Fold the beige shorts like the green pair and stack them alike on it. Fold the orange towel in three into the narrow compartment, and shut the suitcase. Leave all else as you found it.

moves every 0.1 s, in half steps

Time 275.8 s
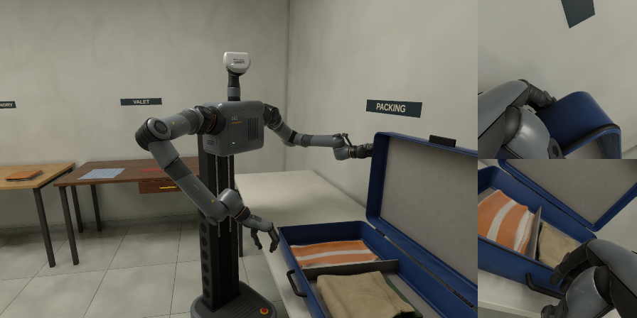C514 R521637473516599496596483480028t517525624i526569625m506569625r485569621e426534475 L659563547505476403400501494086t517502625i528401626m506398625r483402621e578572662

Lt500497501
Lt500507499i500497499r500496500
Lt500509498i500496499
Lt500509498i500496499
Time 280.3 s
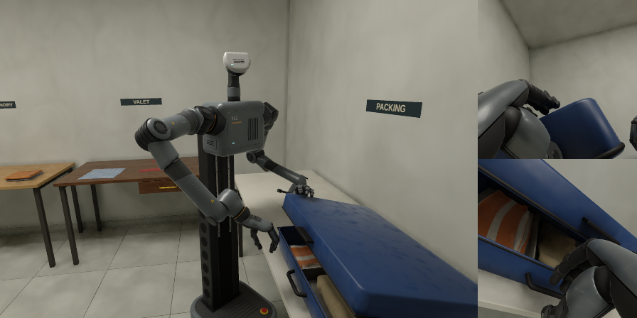C514 R521637472517599496596483480028t517525624i526569625m506569625r485569621e426534475 L564623534477530408471588536096t517515621i529397625m506393625r482393621e523594651

L487542499507502486500t500495502e521504503
L492536500505502488500t500494502e512504497
L493528498504502491500
L493522498504500493500
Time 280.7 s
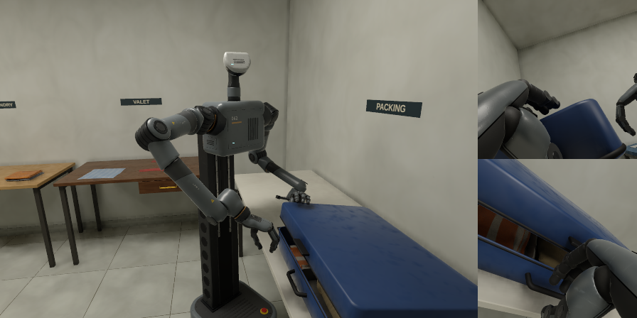C514 R521637472516599496596483480028t517525624i526569625m506569625r485569621e426534475 L562632534479536409479589540096t517515621i529398625m506393625r482393621e526595650

L496516499503500495500t499493502
L500508498
hold
Lt500493502
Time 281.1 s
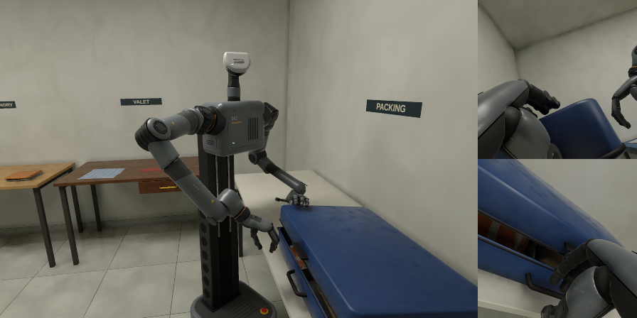C514 R521637472516599496596483480028t517525624i526569625m506569625r485569621e426534475 L561634533480537409481589541096t517514622i529398625m506393625r482393621e526595649

hold
hold
Lt500493502
hold
Lt500492502
hold
hold
Lt499493502
Lt499492502
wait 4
Lt499494501
Lt499495501
Lt499496500
hold
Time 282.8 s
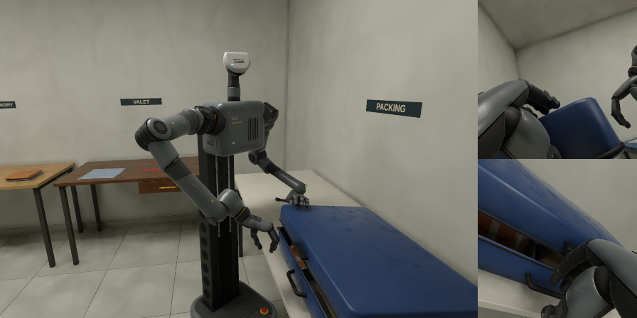C514 R521637472516599496596483480028t517525624i526569625m506569625r485569621e426534475 L561634533480537409481589541096t517511622i529397625m506393625r482393621e526595649

hold
hold
hold
L500498502
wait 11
L502502500
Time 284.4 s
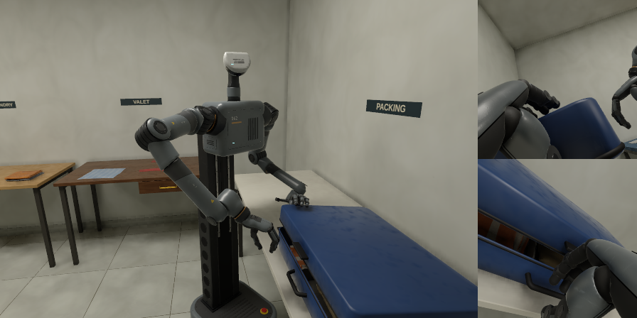C514 R521638472517599496596483480028t517525624i526569625m506569625r485569621e426534475 L561634533480537409481589541096t517511621i529397624m506393625r482393621e526595649

L502504500
L500506500
L500508500
L500508500
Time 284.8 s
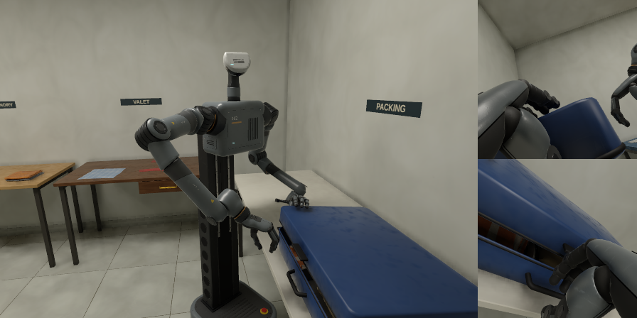C514 R521637472517599496596483480028t517525624i526569625m506569625r485569621e426534475 L561636533480537409481589541096t517511621i529397624m506393625r482393621e526596648

L500508500
L500506500
L500506500
L502504500
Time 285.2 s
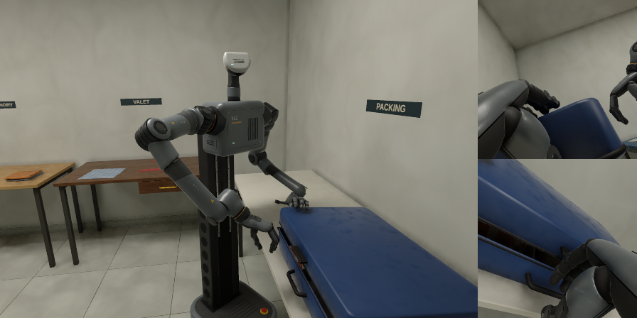C514 R521638472517599496596483480028t517525624i526569625m506569625r485569621e426534475 L561638533480537409481589541096t517511621i529397624m506393625r482393621e526596647

L502504500
L500502500t499497501
L500502502
L500502502
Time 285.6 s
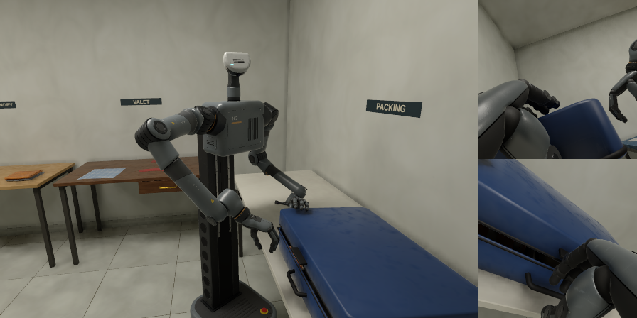C514 R521638472517599496596483480028t517525624i526569625m506569625r485569621e426534475 L561639533480537409481589541096t517512621i529397624m506393625r482393621e526596647

L500504500
L500504500
L500504500
L500498500
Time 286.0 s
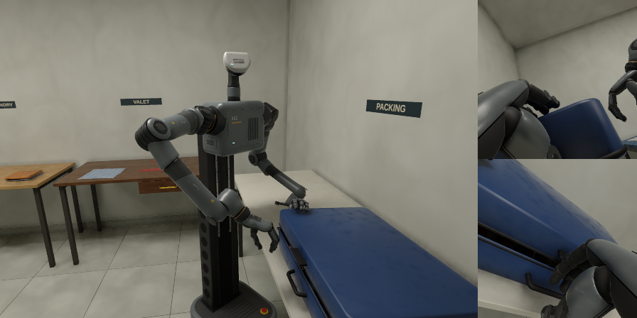C514 R521637473517599496596483480028t517525624i526569625m506569625r485569621e426534475 L561639533480537409481589541096t517510622i529396624m506393625r482393621e526597646

hold
hold
hold
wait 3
L500498502t500497500e511498510
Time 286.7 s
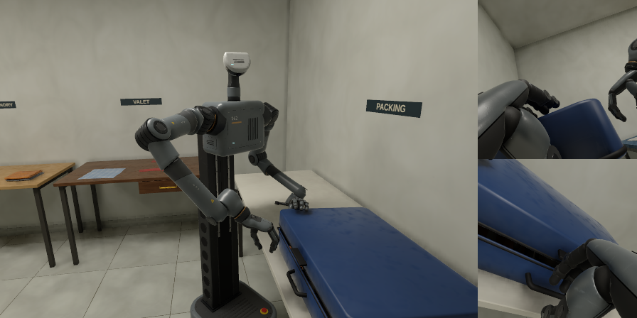C514 R521637472517599496596483480028t517525624i526569625m506569625r485569621e426534475 L561639533480537409481589541096t517511622i529396624m506393625r482393621e526597646

L501498504t500497501
L501498506t500497500
hold
L500500506
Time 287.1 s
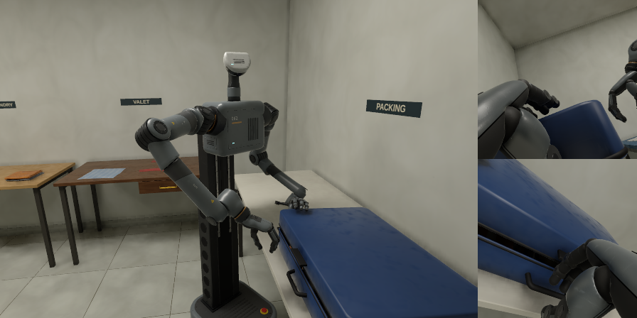C514 R521638472516599497596483480028t517525624i526569625m506569625r485569621e426534475 L561639534480537409481589541096t517511621i529396624m506393625r482393621e527596648

L500500506t500497501
L500500506
L500500506
L500502506502500500500
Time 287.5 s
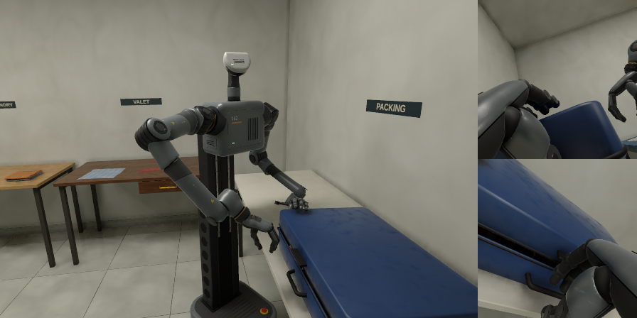C514 R521638472516599497596483480028t517525624i526569625m506569625r485569621e426534475 L561639535480537409481589541096t517510622i529396624m506393625r482393621e527596648

L500502506
L500502506
hold
L499502504t501500500
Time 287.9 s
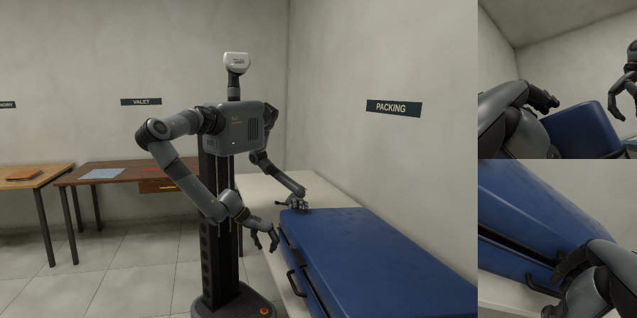C514 R521638472516599497596483480028t517525624i526569625m506569625r485569621e426534475 L561640535480537409481589541096t517507622i529396624m506393625r482393621e527596648

L499502504
L499504504
L499504504
L499504504
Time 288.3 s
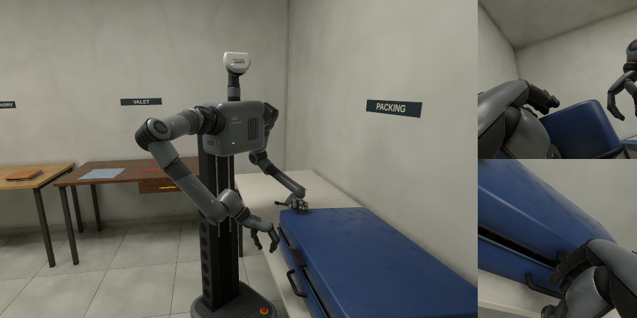C514 R521638472516599497596483480028t517525624i526569625m506569625r485569621e426534475 L561640536480537409481589541094t517505623i529396624m506393625r482393621e527596648

hold
L501504504t501504499
L499504504
L499504504t501505499
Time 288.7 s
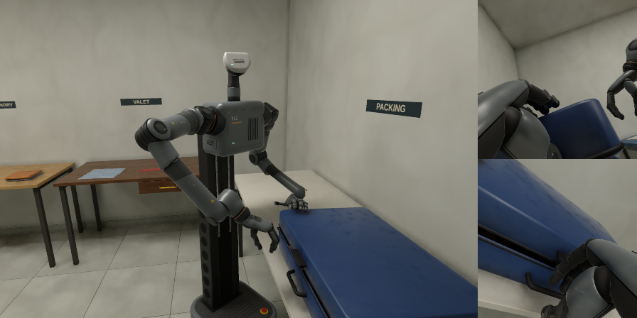C514 R521638472517599497596483480028t517525624i526569625m506569625r485569621e426534475 L561641536480537409481589541092t518503623i529395624m506393625r482393621e527596648

L499504504
L499504504t501506499
L499504504
L499504504
L500504506
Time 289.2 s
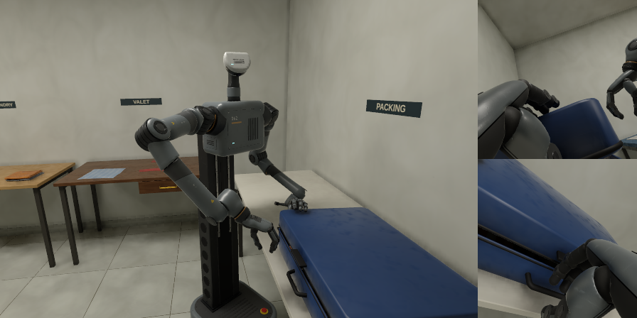C514 R521638472517599497596483480028t517525624i526569625m506569625r485569621e426534475 L561641536480537409481589541090t518501623i529395624m506393625r482393621e526596648

L500504506t501508499
L500504508
L498504509
L499502511
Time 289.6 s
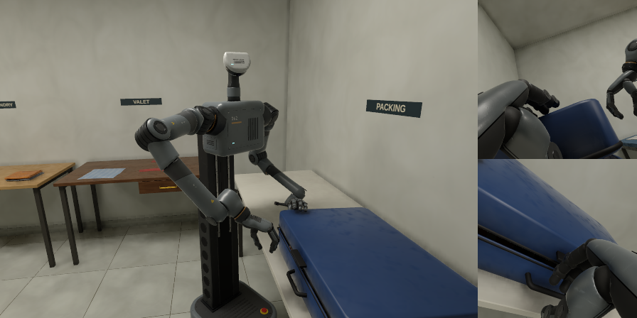C514 R521638472517599497596483480028t517525624i526569625m506569625r485569621e426534475 L561642537480537409481589541089t519500624i529395624m506393625r482393621e526596648

L499500513
L499498511t500507499
L500496506t498505500
L499498504t498505500
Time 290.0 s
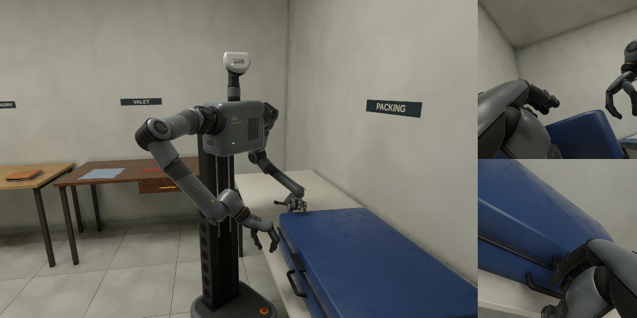C514 R521637472516599496596483480028t517525624i526569625m506569625r485569621e426534475 L560641540480538410481589541096t519509623i529395624m506393625r482393621e525595650

hold
hold
hold
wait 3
L500498502
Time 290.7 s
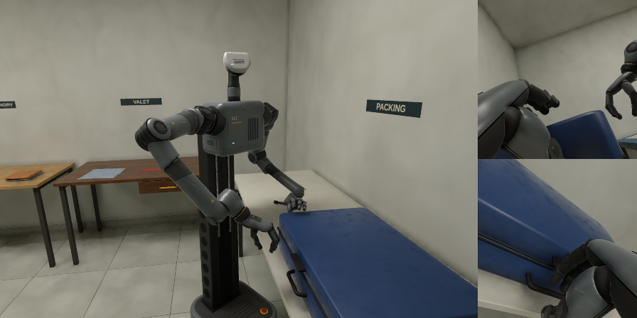C514 R521637472517599496596483480028t517525624i526569625m506569625r485569621e426534475 L560641540480538410481589541096t517513622i529395624m506393625r482393621e525595650

hold
hold
hold
R496498499t500497500i500503500m500503500r500503500 L500500506
R494496500t500498500i500502500m500502500r500502500 L502498514
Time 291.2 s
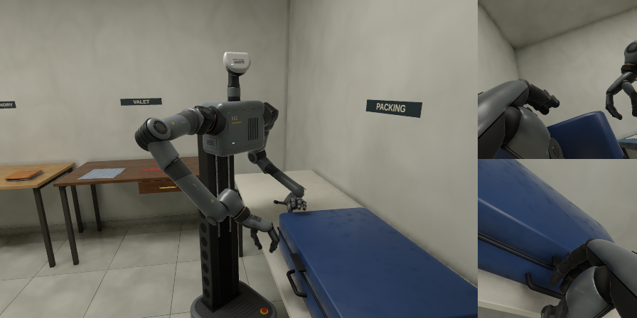C514 R520637472516599497596483480029t517524624i526570625m506570625r485570621e426534475 L560641541480538410481589541096t517513622i529395624m506393625r482393621e525595651

R489494499t500494500i501506500m500506500r499506500 L501496520
R489492499t500498500i500501500m500501500r500502500 L500494523
R487492499t500493500i501506500m500506500r499506500 L500492525
R487492499t500498500i500501500m500501500r500501500 L500490525
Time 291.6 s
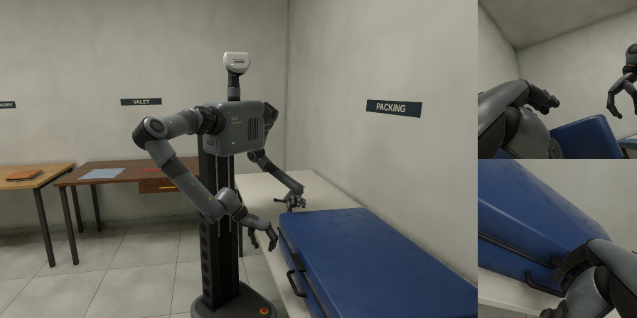C514 R518636472517599496596483480037t517520624i526574625m506574625r485574621e423533477 L561640545480538410481589541096t517513622i529395624m506393625r482393621e524593653

R487494499t500493500i501507500m500507500r499506500 L503490526e501488520
R489492499t500499500i500501500m500501500r500501500e481500513 L503490526
R490490501t500494500i501506500m500506500r499506500e477506514 L503490526e499494513
R490490501t500499500i500501500m500501500r500502500e475508517 L502490524e497488513
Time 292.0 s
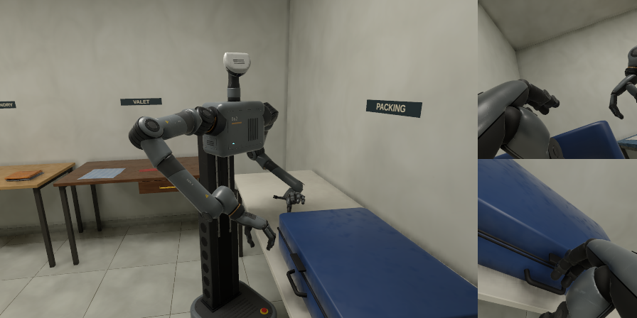C514 R516634472516599496596483480047t517515624i526578625m506579625r485578621e419533479 L561638551480538410481589541096t517513622i529395624m506393625r482393621e523590658

R489492499t500493500i501507500m500507500r499507500e473512517 L502488524e498490509
R489492499t500498500i500501500m500501500r500501500e471518522 L502488524e498488515
R489492499t500493500i501506500m500506500r499506500e472516521 L502488524e496488516
R491490498t500498500i500502500m500502500r500502500e478510518 L504486524
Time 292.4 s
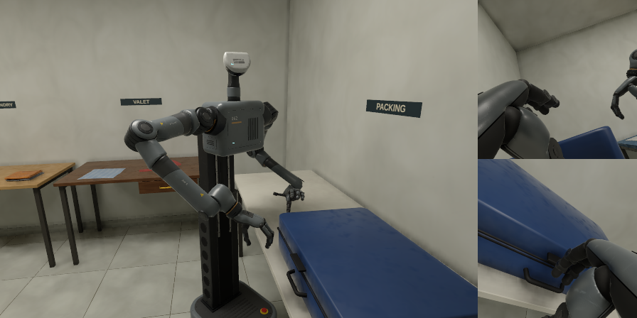C514 R513632472516599497596483480056t517510624i527583625m506583625r484583621e413536483 L562636556480538410481589541096t517513622i529395624m506393625r482393621e522587661

R491490498t500493500i501507500m500507500r499507500e480508518 L504484524
R491492498t500498500i500502500m500502500r500502500 L502486524500502500500
R491492496t500493500i501507500m500507500r499507500 L503486522
R493490496t500497500i500503500m500503500r500503500 L503484522
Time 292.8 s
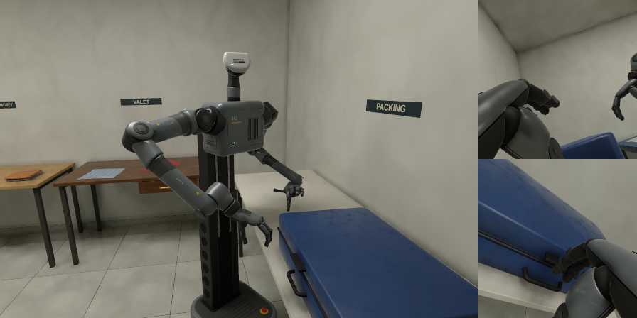C514 R511630471516599496597483480067t517505624i527588625m506589625r484589621e409537486 L563632561479538410482589542096t517513622i529395624m506393625r482393621e522584664

R493492498t500492500i501508500m500508500r499508500 L503482522
R493492498t500496500i500503500m500503500r500503500 L503482522
R493490498t500492500i501507500m500508500r499508500 L505482521
R493490498t500496500i500503500m500504500r500504500 L505480521
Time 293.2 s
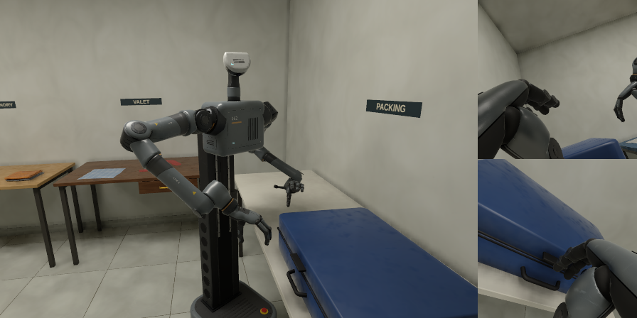C514 R510628470516599497596483480081t517498624i528595625m506595625r483595621e407537488 L564629566480538410482589542096t517513622i529395624m506393625r482393621e520581667

R493492498t500492499i501507500m500509500r499508500 L505480519
R495492497t500497499m500504499r500504499 L504482517
R497492497t500493498i501507498m500508499r499507499 L503486514
R498494499 L502490510
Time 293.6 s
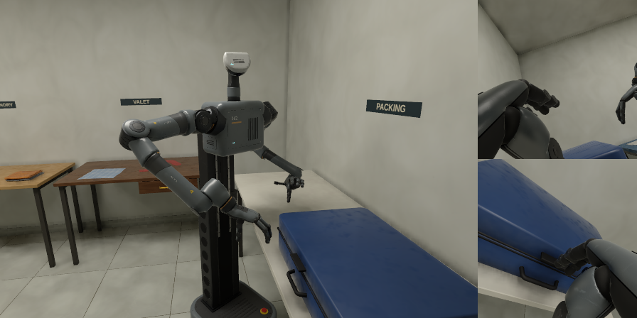C514 R509627470516599496597483480095t516491623i529603624m506603625r482603621e406536489 L564625570480538410482589541096t517513622i529395624m506393625r482393621e519578670

Rm500504500 L501494506
hold
hold
hold
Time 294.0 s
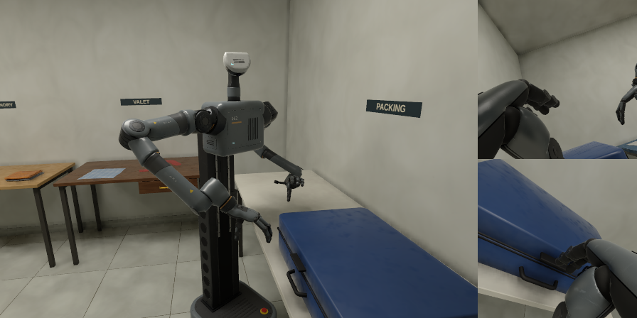C514 R508626470516599497596483480096t516487622i529606623m506607624r482606621e405535490 L565624571480538410482589541096t517513622i529395624m506393625r482393621e519578670

hold
hold
hold
hold
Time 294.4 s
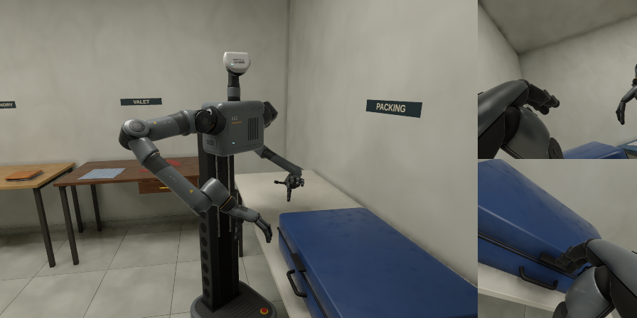C514 R508626470516599497596483480096t516487622i529606623m506607624r482606621e405535490 L565624571480538410482589541096t517513622i529395624m506393625r482393621e519578670

hold
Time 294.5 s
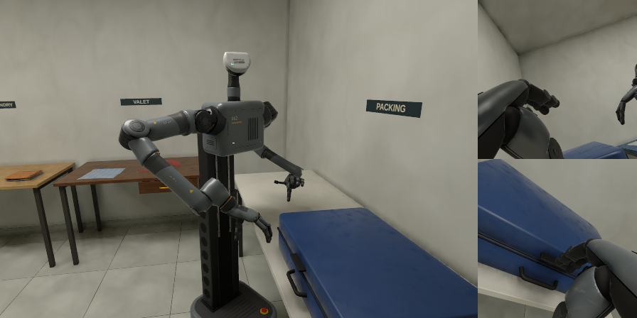C514 R508626470516599496596483480096t516487622i529606623m506607624r482606621e405535490 L565624571480538410482589541096t517513622i529395624m506393625r482393621e519578670

hold
hold
hold
hold
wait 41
done
